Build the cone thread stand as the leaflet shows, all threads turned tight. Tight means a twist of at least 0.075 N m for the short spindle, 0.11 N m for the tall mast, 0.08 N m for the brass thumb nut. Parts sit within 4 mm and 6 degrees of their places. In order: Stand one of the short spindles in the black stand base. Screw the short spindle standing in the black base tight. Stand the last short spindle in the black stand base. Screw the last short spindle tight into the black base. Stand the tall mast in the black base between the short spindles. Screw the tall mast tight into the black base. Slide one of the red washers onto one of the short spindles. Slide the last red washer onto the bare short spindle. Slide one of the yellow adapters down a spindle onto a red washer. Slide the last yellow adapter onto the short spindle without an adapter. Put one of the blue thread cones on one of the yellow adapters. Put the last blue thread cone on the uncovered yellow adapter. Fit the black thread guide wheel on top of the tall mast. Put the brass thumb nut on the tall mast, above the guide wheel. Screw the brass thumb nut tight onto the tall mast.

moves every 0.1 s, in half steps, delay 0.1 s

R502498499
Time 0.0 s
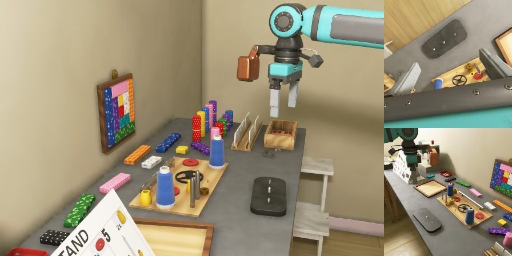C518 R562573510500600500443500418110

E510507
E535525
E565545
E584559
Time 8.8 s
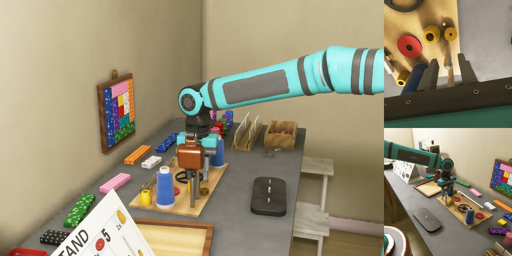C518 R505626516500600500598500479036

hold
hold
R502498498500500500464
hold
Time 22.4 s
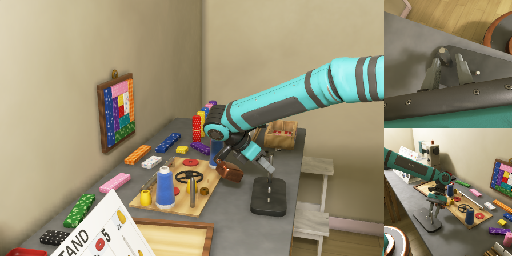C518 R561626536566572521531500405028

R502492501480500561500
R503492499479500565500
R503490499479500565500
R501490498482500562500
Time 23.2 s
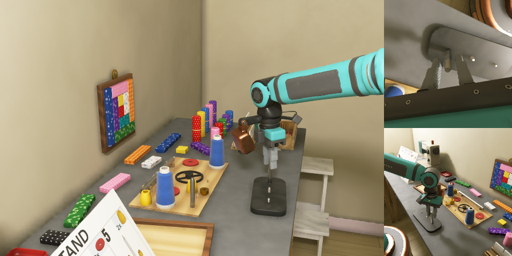C518 R561624537506600502531500405028

R501496498
hold
hold
R503498499502502501472
hold
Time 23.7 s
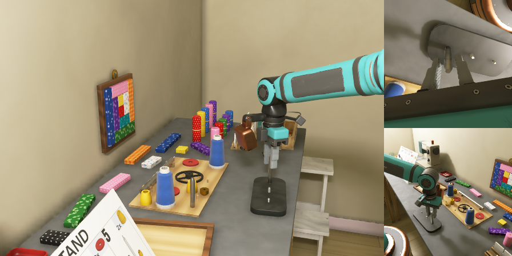C518 R561624537500600500531500405028

R503498497501504498500
R503498499501514498500
R503498499500552500500
R502498499500594500500
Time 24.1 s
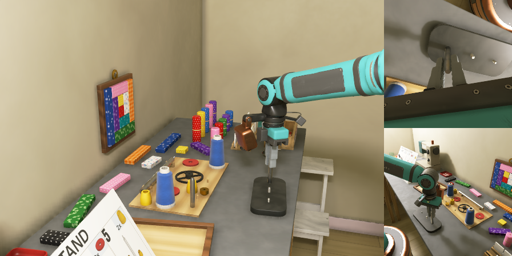C518 R562624537500600500528500404013

R502498498500622500500
R502498498500632500500
R502498498500634500500
R503498497500636500500
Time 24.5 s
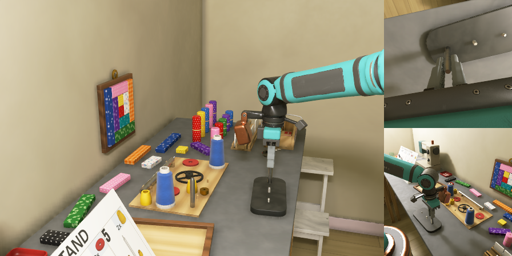C518 R562624537500600500466500406013

R502498496500636500500
R503498497500636500500
R502498497500636500500
R502498496500636500500
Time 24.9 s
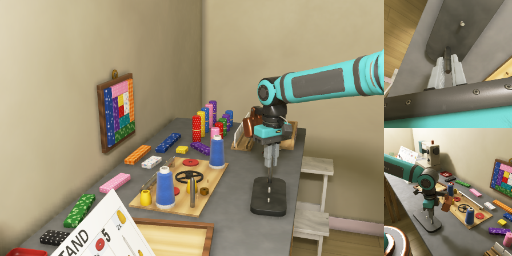C518 R562624537500600500408500461013

R503498496500636500500
R502498496500636500500
R502498498500636500500
R501498497500636500500
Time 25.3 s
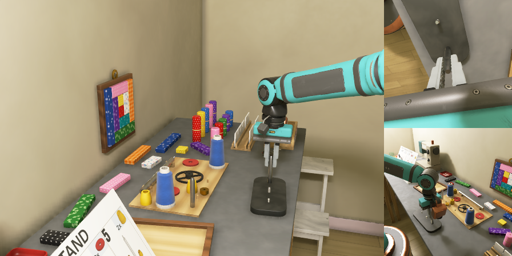C518 R562624537500600500409500541013

R500498497500636500500
R500498497500636500500
R501498498500636500500
R501498498500636500500
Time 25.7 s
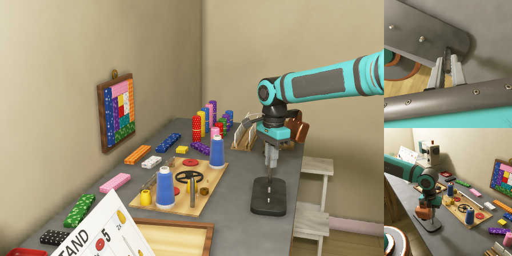C518 R562624537500600500468500595013

R500498498500636500500
R502498498500636500500
R501498498500628500500
R501498497500590500500
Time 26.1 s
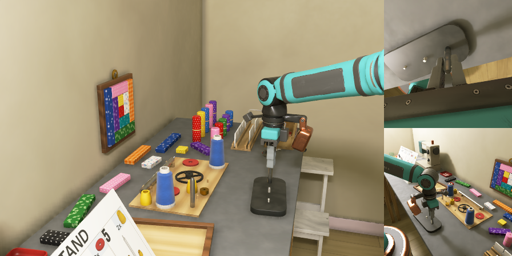C518 R562624537500600500547500588013

R502498499500548500500
hold
hold
hold
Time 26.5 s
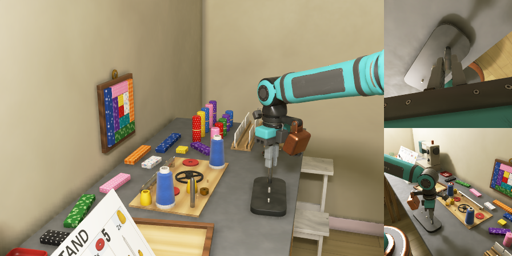C518 R562624537500600500578500562013

R501498498500496500510
R501498498500484500500
R501498498500448500500
R501498498500408500500
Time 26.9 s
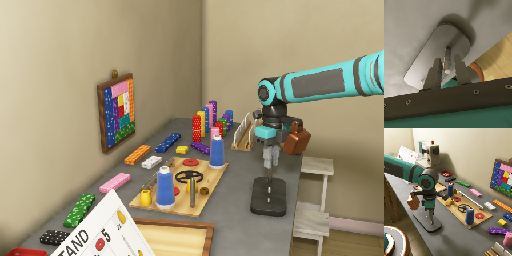C518 R562624537500600500576500564023

R501498499500378500500
R500498497500368500500
R501498497500366500500
R500498498502364500500
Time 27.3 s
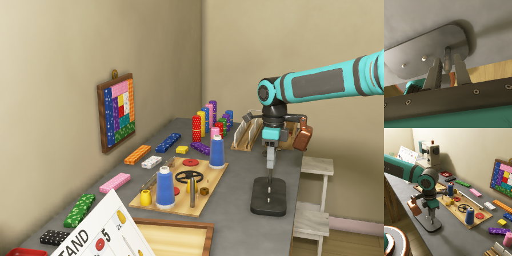C518 R562624537500600500524500597023

R500498498502364500500
R500498498500364500500
R501498498500366500500
R501498498500366500500
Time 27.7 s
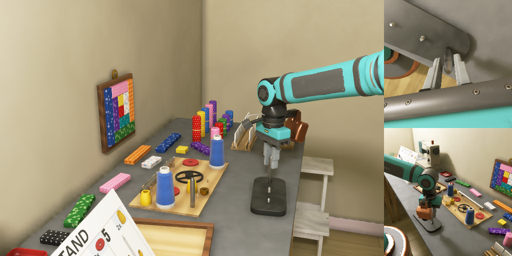C518 R562625537500600500445500584023

R501498499500366500500
R502498499500364500500
R502498499500364500500
R502498498500366502500
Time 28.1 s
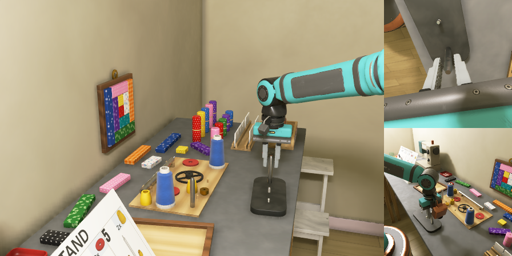C518 R562625537501600500402501518023

R502496498500366502500
R500496498500366500500
R501498498500364500500
R501498498500364500500
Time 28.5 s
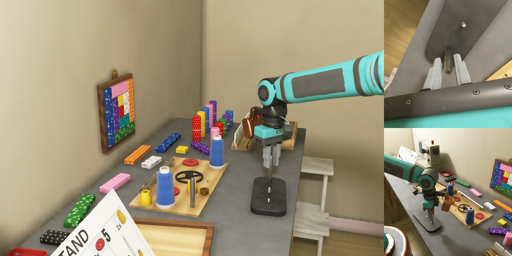C518 R562624537500600500419500441023

R501498499500366500500
R502498499500366500500
R501498497500366500500
R502498498500364500500
